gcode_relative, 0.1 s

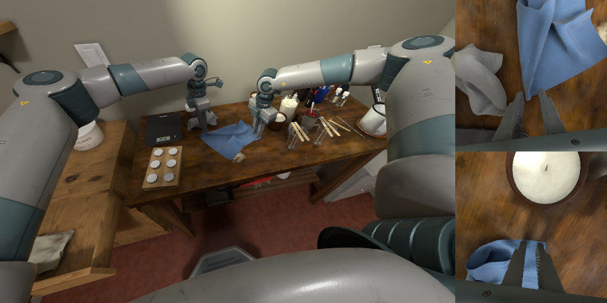R 616 -291 161, 3 1 -100, -95 -30 -3, 19. L 665 -43 211, 0 0 -100, -98 -20 0, 28. Base. Head -14 50. Camera 130 -20 676, 62 -16 -77, -25 -97 0

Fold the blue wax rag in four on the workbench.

T1 G91 G1 X-0.1 Y-0.4 Z0.5 A-0.1 B0.0 C-0.1 S11.9
T2 G91 G1 X-9.0 Y-2.5 Z6.0 A0.0 B0.0 C2.0 S27.6
